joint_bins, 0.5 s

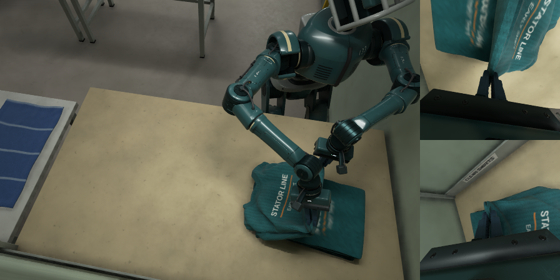R joints 108 47 -109 83 -92 53 73, 647 -267 1022, 57 13 -81, -42 -80 -42, 6. L joints 105 -19 -94 49 -74 93 41, 460 -159 1023, 1 1 -100, -46 -89 -1, 7. Torso joints 365. Base. Camera 783 -629 1934, -47 9 -88, 18 98 1

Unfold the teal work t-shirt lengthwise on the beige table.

128 131 128 128 129 129 126 0 128 124 128 124 128 128 126 0 128 128 131 130
